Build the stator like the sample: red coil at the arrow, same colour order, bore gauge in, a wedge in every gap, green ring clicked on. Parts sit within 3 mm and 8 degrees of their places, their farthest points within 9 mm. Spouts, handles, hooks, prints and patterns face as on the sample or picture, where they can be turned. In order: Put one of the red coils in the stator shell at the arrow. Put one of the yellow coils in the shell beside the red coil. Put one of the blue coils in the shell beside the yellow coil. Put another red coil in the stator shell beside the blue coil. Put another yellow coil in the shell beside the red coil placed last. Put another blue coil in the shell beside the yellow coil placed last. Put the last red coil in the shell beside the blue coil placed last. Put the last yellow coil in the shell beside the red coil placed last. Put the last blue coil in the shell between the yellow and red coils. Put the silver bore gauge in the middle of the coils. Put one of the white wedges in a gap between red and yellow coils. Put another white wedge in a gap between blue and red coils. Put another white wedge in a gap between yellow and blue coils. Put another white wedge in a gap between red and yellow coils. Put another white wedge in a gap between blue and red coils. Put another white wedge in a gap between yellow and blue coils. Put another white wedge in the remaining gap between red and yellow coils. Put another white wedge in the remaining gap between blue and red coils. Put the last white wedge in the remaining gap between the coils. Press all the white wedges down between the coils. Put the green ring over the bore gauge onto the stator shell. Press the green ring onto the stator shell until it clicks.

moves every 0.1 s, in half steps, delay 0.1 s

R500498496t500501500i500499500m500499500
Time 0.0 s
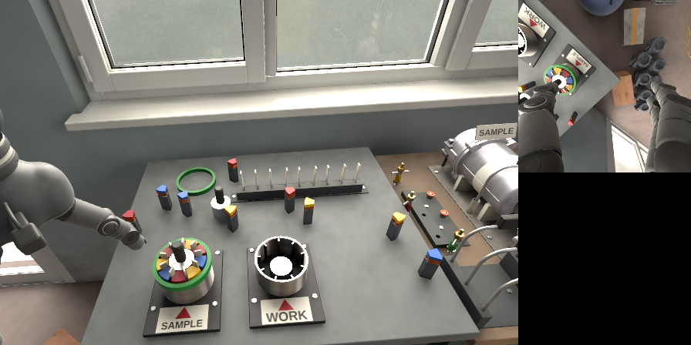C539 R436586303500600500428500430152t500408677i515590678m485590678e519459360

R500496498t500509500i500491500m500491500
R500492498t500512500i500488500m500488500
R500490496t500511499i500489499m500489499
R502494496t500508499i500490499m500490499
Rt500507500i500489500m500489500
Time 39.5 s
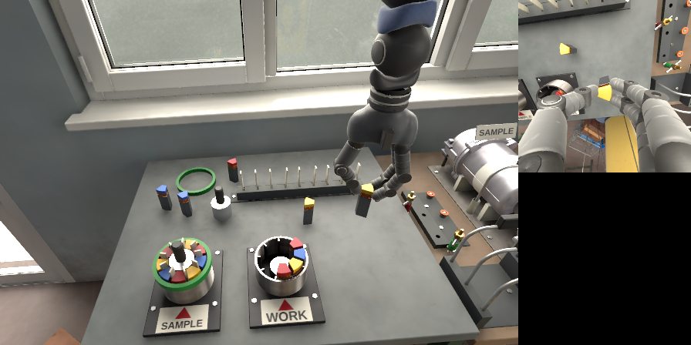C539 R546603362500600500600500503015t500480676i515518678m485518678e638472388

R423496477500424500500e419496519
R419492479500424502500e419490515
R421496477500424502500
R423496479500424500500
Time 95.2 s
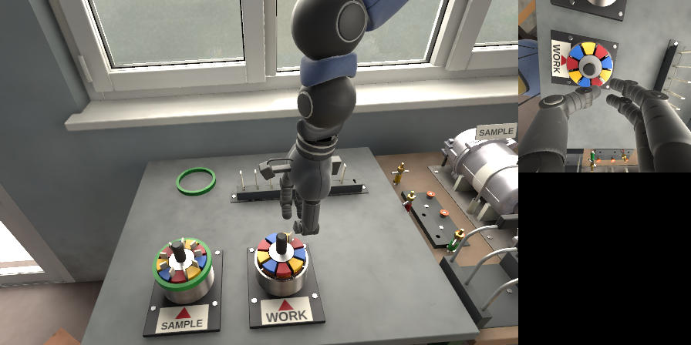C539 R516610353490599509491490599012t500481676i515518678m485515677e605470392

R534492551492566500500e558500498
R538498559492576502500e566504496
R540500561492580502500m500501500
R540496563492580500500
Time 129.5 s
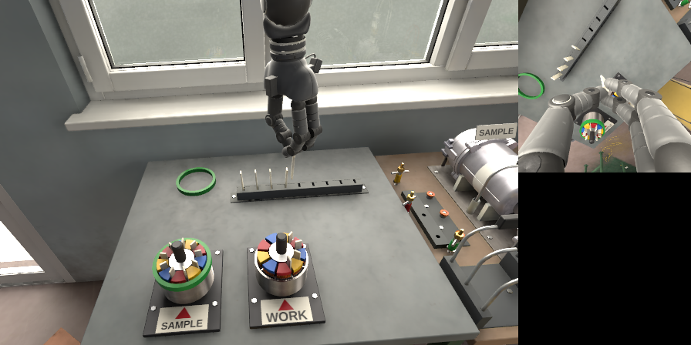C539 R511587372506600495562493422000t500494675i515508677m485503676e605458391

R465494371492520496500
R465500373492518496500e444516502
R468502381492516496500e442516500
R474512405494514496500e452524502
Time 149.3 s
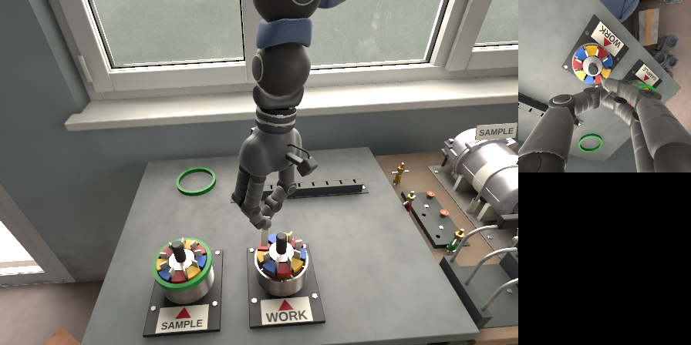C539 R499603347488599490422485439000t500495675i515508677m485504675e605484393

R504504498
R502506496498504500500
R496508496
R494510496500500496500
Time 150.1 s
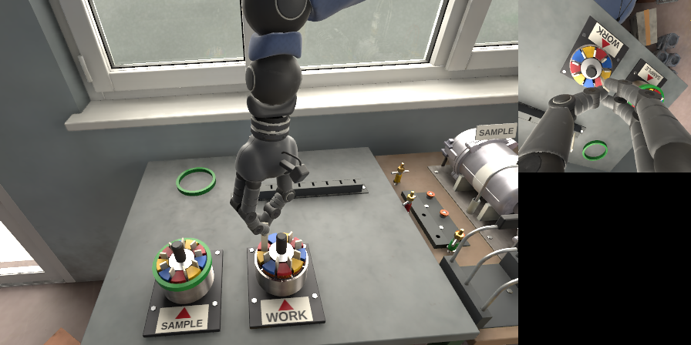C539 R497608347494599487418488444000t500495675i515508677m485504675e598487392

hold
hold
hold
hold
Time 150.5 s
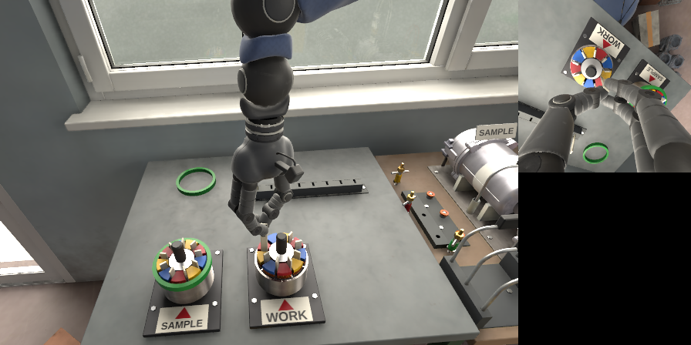C539 R498608347495599487418488444000t500495675i515508677m485504675e598487392

R496500496
hold
hold
R500500498
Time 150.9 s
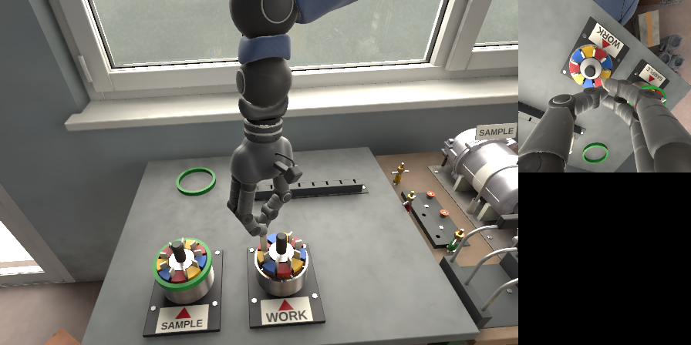C539 R497608347495599487418489444000t500495675i515508677m485504675e597487392

hold
hold
R498516498500496500500e496504500
R496532498500492498500t500516492i500479489
R496538498500490498500
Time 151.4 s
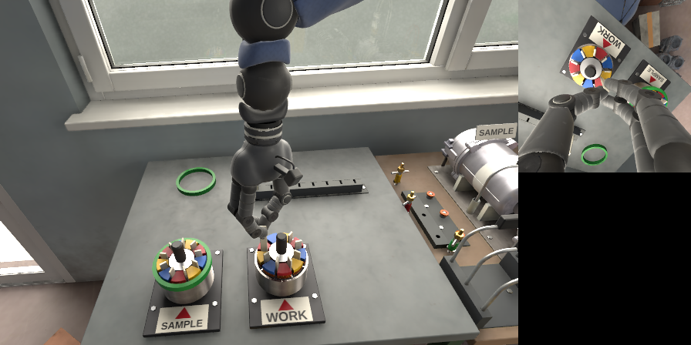C539 R497612347496599487419489442000t500495675i515508677m485504675e595488392

R498536498500490500500
R502536496
R500532496502496500500
R498528496
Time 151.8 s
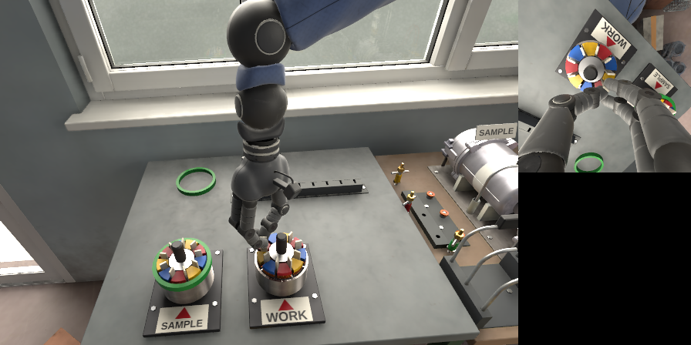C539 R497620347497599487422489438000t500494675i515508677m485504675e593493392

R498522496
R500514498
R500508498
hold
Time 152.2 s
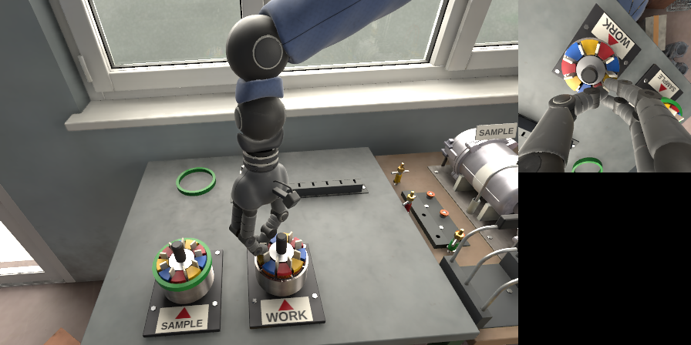C539 R497623347497599487423489437000t500495675i515508677m485504675e593495392

hold
R500500498500496500500t500508496i500489495m500494497
R500496498500492500500t500500501i500499500m500499500
R500496498500490502500t500499500i500501500m500502500
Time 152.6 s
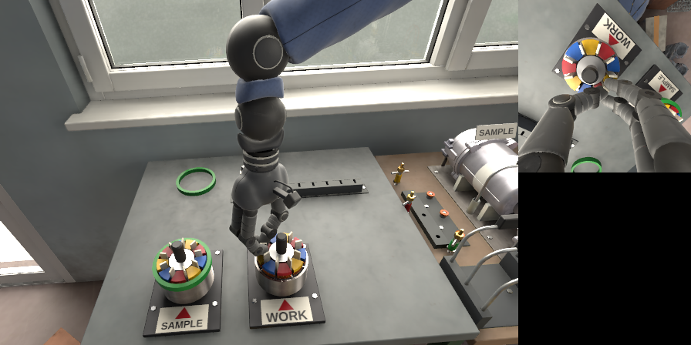C539 R497623347497599487425489435000t500494675i515509678m485505675e592495392

R500494498500490502500t500497500i500502500m500503500
R500484498t500496499i500503499m500504499
R498468496500498500500t500491500i500506499m500508501
R498442496t500491501i500507500m500508502
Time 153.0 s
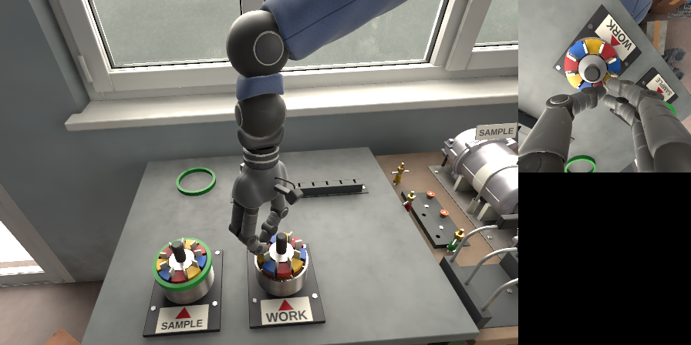C539 R497620347497599487428489432000t500489675i515513677m485509675e593493392

R500424500500502500500i500505500m500507502e510452504
R498430512500510498500t500496501i500502501m500505502e512456504
R499448526502520496500
R496470552502538496500
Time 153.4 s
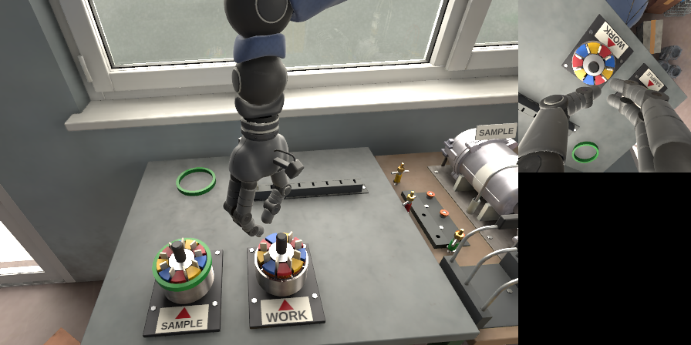C539 R497606350497599488423490437012t500482676i515518678m485516678e596484393

R495486576502554496500
R497498590504564494500e520504501
R496498598504570494500e514500501
R494496602504574494500
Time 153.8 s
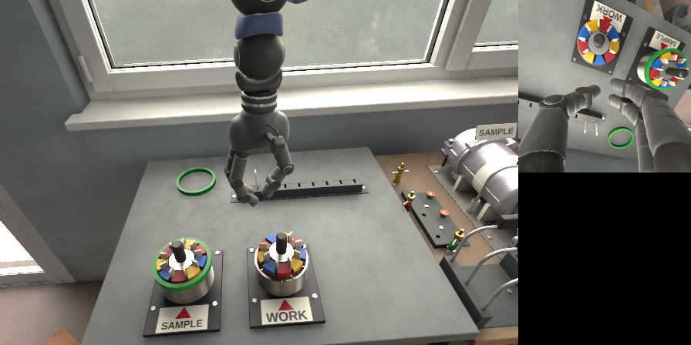C539 R496604369496600491402494479013t500482676i515517678m485517678e600483393

R494498602506574496500
R494496602506572498500
R496498600506572498500
R495500592506568498500e496512500
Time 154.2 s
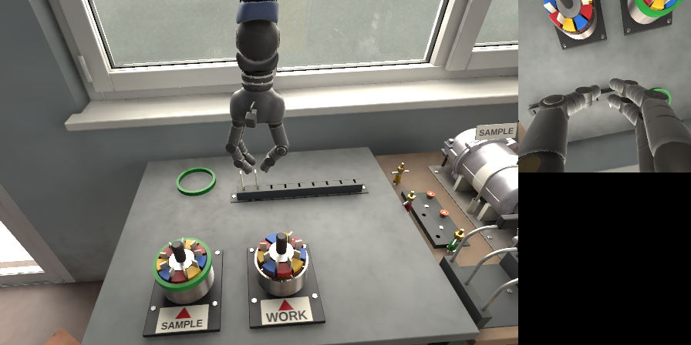C539 R495605392495600496406497533013t500482676i515517678m485517678e602486393

R495506580504560500500e494512500
R496524560504544500500e494520498
R497542538504528500500
R499544516504514500500
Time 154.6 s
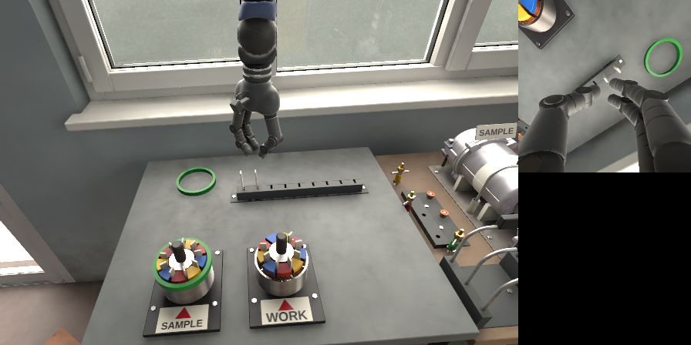C539 R494610407495600499423497564013t500482676i515517678m485517678e600490392

R500534504
R500516496
hold
hold
